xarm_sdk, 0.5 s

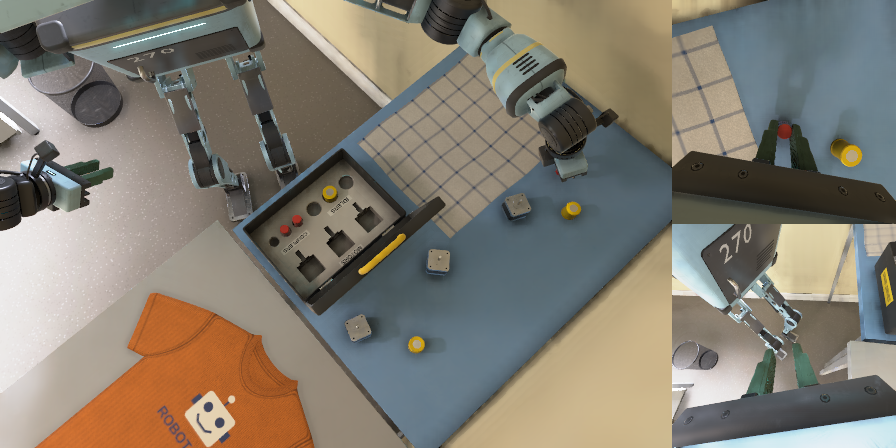R 332 -189 985, -49 49 -72, 70 71 1, 25. L 521 709 828, 2 31 -95, 100 -7 0, 17. Base. Camera 859 197 1829, -33 2 -94, 26 96 -7
right.set_servo_cartesian([331.7, -189.1, 984.9, 179.5, -43.8, 135.6])
right.set_gripper_position(190)
left.set_servo_cartesian([520.8, 709.0, 828.4, 179.9, -18.1, 86.2])
left.set_gripper_position(135)
base.move(0.0, 0.0, 0.0)

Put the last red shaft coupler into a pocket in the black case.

left.set_servo_cartesian([520.8, 709.0, 867.8, 179.8, -18.1, 86.3])
left.set_gripper_position(11)
base.move(0.1, 0.3, 0.0)
